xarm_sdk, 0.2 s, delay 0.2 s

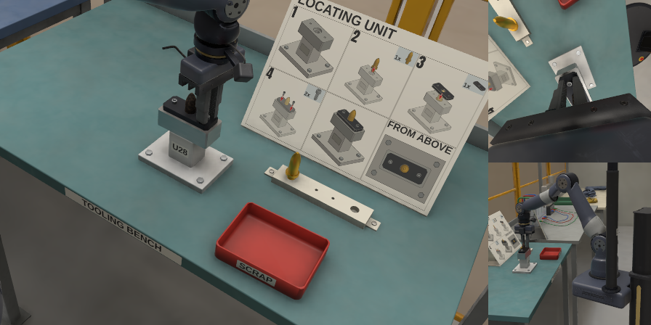R 571 39 139, 0 0 -100, -96 -28 0, 15. Base. Camera 127 -593 723, 49 56 -67, 82 -56 13
arm.set_servo_cartesian([570.5, 39.2, 138.6, 180.0, 0.3, -74.0])
arm.set_gripper_position(118)
base.move(0.0, 0.0, 0.0)

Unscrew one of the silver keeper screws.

arm.set_servo_cartesian([570.4, 39.2, 139.3, 180.0, 0.2, -129.9])
base.move(-0.1, 0.0, 0.0)
